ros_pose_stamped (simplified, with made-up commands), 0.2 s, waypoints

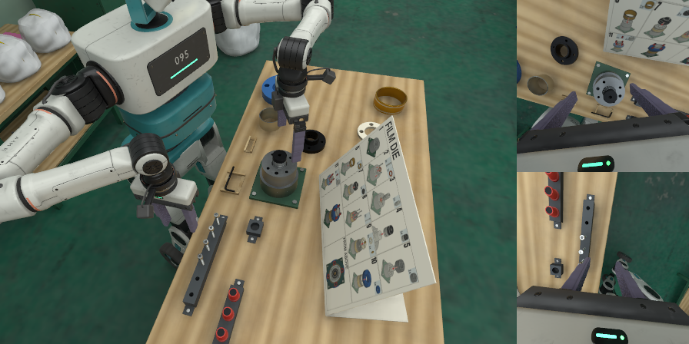R 339 -279 127, 0 0 -100, -93 -36 0, 60. L 435 64 181, 1 0 -100, 75 -67 0, 128. Base. Camera 734 -472 824, -37 49 -79, 82 58 -3
right_pose: {position: {x: 0.3391, y: -0.2791, z: 0.1270}, orientation: {x: -0.823, y: 0.568, z: 0.002, w: 0.001}}
right_gripper: {position: 0.0601}
left_pose: {position: {x: 0.4350, y: 0.0645, z: 0.1815}, orientation: {x: 0.913, y: 0.409, z: 0.003, w: 0.001}}
left_gripper: {position: 0.1280}
base: {forward: 0.0000, left: 0.0000, turn_left: 0.000}

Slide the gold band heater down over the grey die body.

right_pose: {position: {x: 0.3390, y: -0.2790, z: 0.1276}, orientation: {x: -0.821, y: 0.571, z: 0.002, w: 0.000}}
left_pose: {position: {x: 0.4608, y: 0.1619, z: 0.1692}, orientation: {x: 0.914, y: 0.407, z: -0.002, w: 0.001}}
base: {forward: 0.0000, left: 0.0001, turn_left: 0.000}
